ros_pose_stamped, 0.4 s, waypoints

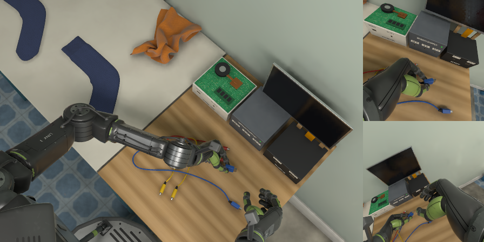R 493 -215 236, 38 67 -63, 78 -60 -17, 26, tips 15 26 124, 21 67 125, 4 67 126, -12 68 122, -28 70 109. L 543 -90 59, 9 -71 -70, -80 -47 37, 1, tips 16 -35 124, 17 -56 126, 6 -45 63, -10 -42 56, -22 -42 51. Base. Camera 215 -218 1294, 26 25 -93, 70 -71 0
right_pose: {position: {x: 0.4934, y: -0.2146, z: 0.2360}, orientation: {x: -0.827, y: -0.364, z: -0.345, w: 0.256}}
right_gripper: {position: 0.0260}
right_thumb: {thumb_x: 0.0148, thumb_y: 0.0264, thumb_z: 0.1243}
right_index: {index_x: 0.0209, index_y: 0.0673, index_z: 0.1255}
right_middle: {middle_x: 0.0041, middle_y: 0.0673, middle_z: 0.1256}
right_ring: {ring_x: -0.0124, ring_y: 0.0682, ring_z: 0.1217}
right_little: {little_x: -0.0276, little_y: 0.0699, little_z: 0.1092}
left_pose: {position: {x: 0.5432, y: -0.0904, z: 0.0593}, orientation: {x: 0.830, y: -0.401, z: 0.214, w: 0.324}}
left_gripper: {position: 0.0007}
left_thumb: {thumb_x: 0.0157, thumb_y: -0.0345, thumb_z: 0.1244}
left_index: {index_x: 0.0167, index_y: -0.0556, index_z: 0.1258}
left_middle: {middle_x: 0.0064, middle_y: -0.0448, middle_z: 0.0630}
left_ring: {ring_x: -0.0103, ring_y: -0.0425, ring_z: 0.0564}
left_little: {little_x: -0.0221, little_y: -0.0416, little_z: 0.0512}
base: {forward: 0.0000, left: 0.0000, turn_left: 0.000}

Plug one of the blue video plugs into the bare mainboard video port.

right_pose: {position: {x: 0.4934, y: -0.2147, z: 0.2359}, orientation: {x: -0.827, y: -0.364, z: -0.345, w: 0.256}}
right_gripper: {position: 0.0261}
right_thumb: {thumb_x: 0.0147, thumb_y: 0.0263, thumb_z: 0.1246}
right_index: {index_x: 0.0209, index_y: 0.0675, index_z: 0.1255}
right_middle: {middle_x: 0.0041, middle_y: 0.0675, middle_z: 0.1257}
right_ring: {ring_x: -0.0125, ring_y: 0.0683, ring_z: 0.1218}
right_little: {little_x: -0.0275, little_y: 0.0703, little_z: 0.1091}
left_pose: {position: {x: 0.5569, y: -0.0207, z: 0.0598}, orientation: {x: 0.865, y: -0.205, z: 0.180, w: 0.421}}
left_gripper: {position: 0.0000}
left_thumb: {thumb_x: 0.0167, thumb_y: -0.0451, thumb_z: 0.1214}
left_index: {index_x: 0.0181, index_y: -0.0450, index_z: 0.1220}
left_middle: {middle_x: 0.0063, middle_y: -0.0447, middle_z: 0.0637}
left_ring: {ring_x: -0.0106, ring_y: -0.0428, ring_z: 0.0567}
left_little: {little_x: -0.0214, little_y: -0.0417, little_z: 0.0520}
